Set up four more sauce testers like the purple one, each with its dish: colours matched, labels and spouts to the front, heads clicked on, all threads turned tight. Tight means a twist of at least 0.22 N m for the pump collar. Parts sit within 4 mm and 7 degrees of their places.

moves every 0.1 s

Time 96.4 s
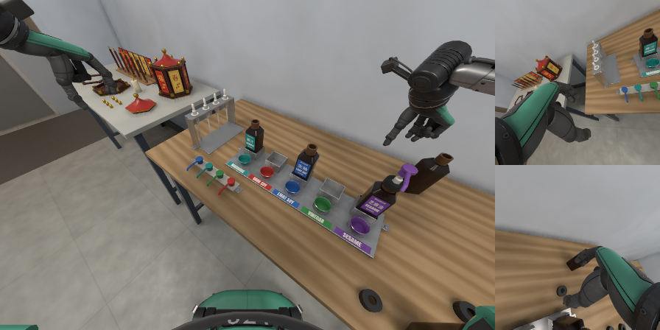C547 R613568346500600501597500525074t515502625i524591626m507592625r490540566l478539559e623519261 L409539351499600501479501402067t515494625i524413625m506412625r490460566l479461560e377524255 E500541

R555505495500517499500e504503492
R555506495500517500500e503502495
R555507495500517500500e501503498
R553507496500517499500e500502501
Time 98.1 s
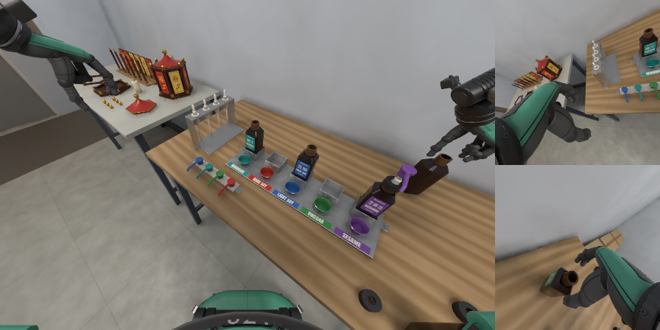C547 R652581342500600501599500483074t515502625i524591626m507592625r490540566l478539559e623523261 L409540352499600501479501402067t515494625i524413625m506412625r490460566l479461560e377524255 E500541

R500531499
R500530499
R500525500
R500518500
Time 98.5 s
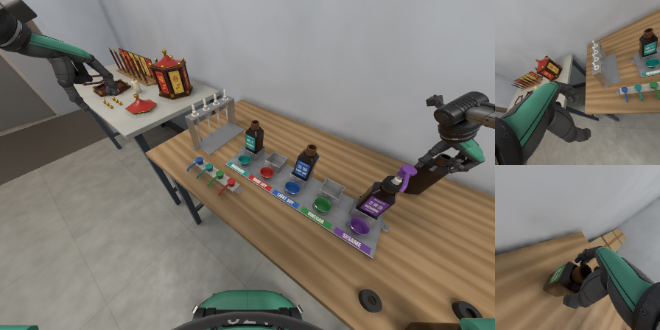C547 R652592342500600501599500483074t515502625i524591626m507592625r490540566l478539559e623526262 L409540352499600501479501402067t515494625i524413625m506412625r490460566l479461560e377524255 E500541

R500510500
R500504499
hold
hold
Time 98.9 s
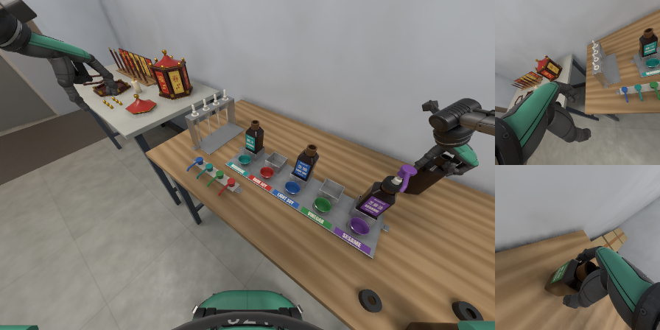C547 R652596342500600501599500483074t515502625i524591626m507592625r490540566l478539559e623527262 L409540352499600501479501402067t515494625i524413625m506412625r490460566l479461560e377524255 E500541

hold
Rt500505500i500496500m500494500
Rt500510500i500491500m500489500
Rt500511500i500490500m500488500
Rt500510500i500490500m500488500
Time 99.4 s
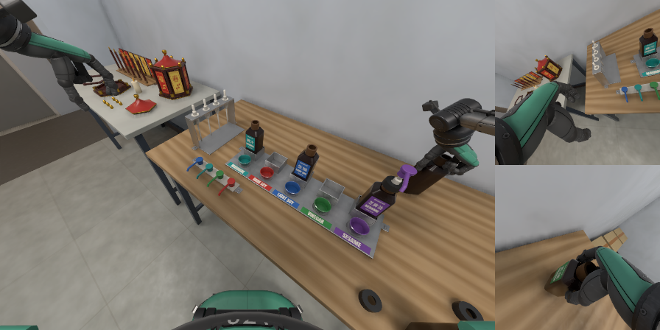C547 R652595342500600501599500483056t515511625i524582626m507582625r490540566l478539559e623527262 L409540352499600501479501402067t515494625i524413625m506412625r490460566l479461560e377524255 E500541

Rt500499500i500501500m500499500
Rt500507499i499499499m500497499r500500499l500500499
Rt500518498i499495499m500494498r500500497l501500497
Rt501523497i499491499m499490498
Rt501521497r500500497l501501497
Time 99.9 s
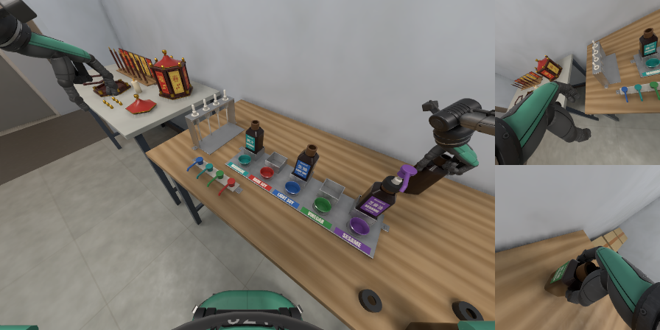C547 R652596342500600501599500483053t515513624i524581625m506581625r490540563l479539557e623527262 L409540352499600501479501402067t515494625i524413625m506412625r490460566l479461560e377524255 E500541

Rt501523496i499487499m500486497r500500497
Rl500500498
Rm500486497r500500497l500500498
R500496500t501524496l500500498
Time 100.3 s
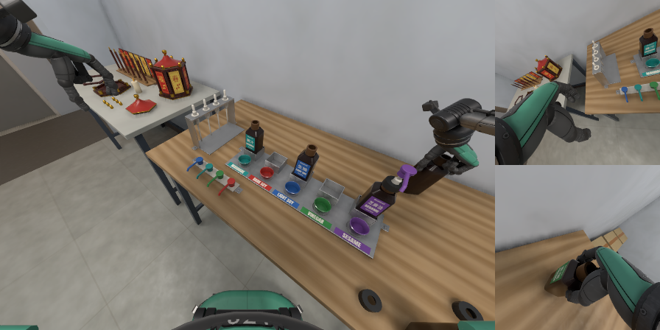C547 R652596342500600501599500483053t515513625i524580626m507580625r490540560l479540554e623527262 L409540352499600501479501402067t515494625i524413625m506412625r490460566l479461560e377524255 E500541

R500488500i499489499r500501497l500501498
R500481500e501491498
R499478500e501491497
R499481500r500501498l500501498
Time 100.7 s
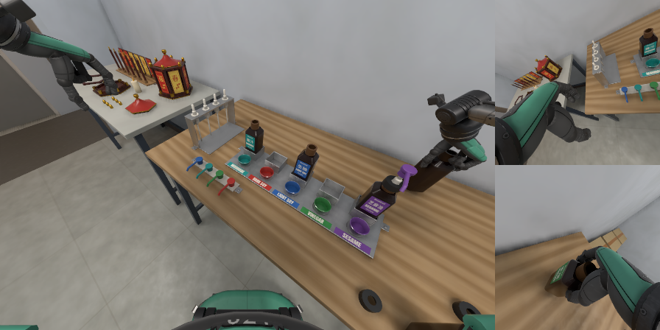C547 R652590342500600501599500483053t515513625i523580626m507580625r490541558l479541552e623524261 L409539352499600501479501402067t515494625i524413625m506412625r490460566l479461560e377524255 E500541

hold
R500495500
Rr499502499
hold
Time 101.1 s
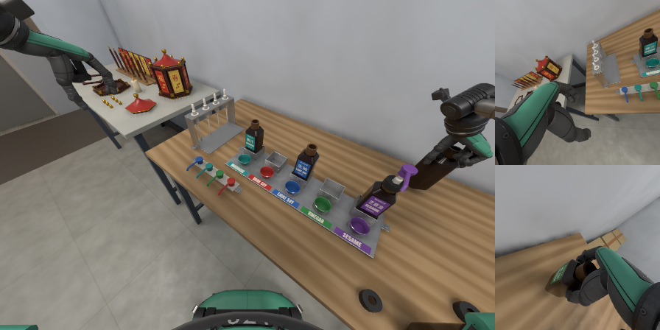C547 R652587341500600501599500483053t515513625i523580626m507580625r490542556l478542551e623524261 L409539351499600501479501402067t515494625i524413625m506412625r490460566l479461560e377524255 E500541

B500500496
B501500483
B501500465
B502500449
